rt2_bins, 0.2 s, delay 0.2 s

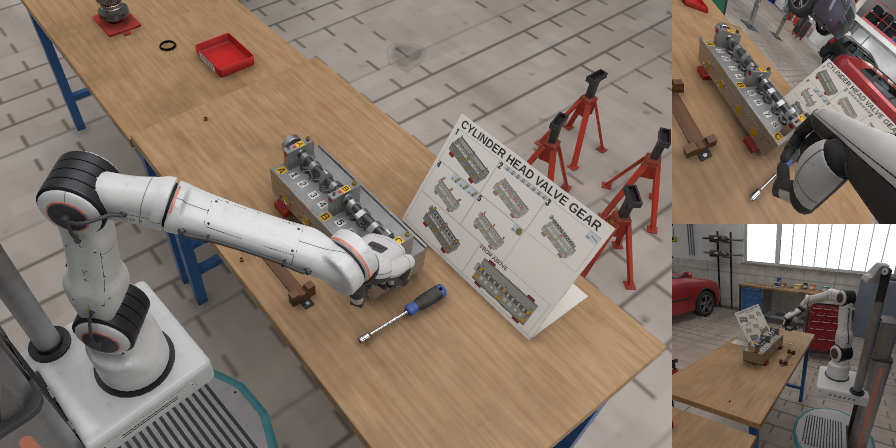R 474 -280 136, -1 -1 -100, 95 32 -1, 0, tips 24 53 155, 26 77 157, 9 64 92, -14 60 82, -31 59 75. Base. Camera -43 -783 1178, 43 49 -76, 75 -66 0

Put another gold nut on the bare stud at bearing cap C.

0 141 134 139 129 128 155 255 128 128 128 128 128 128 128 128 128 128 128 128 128 128 128 128 128 128
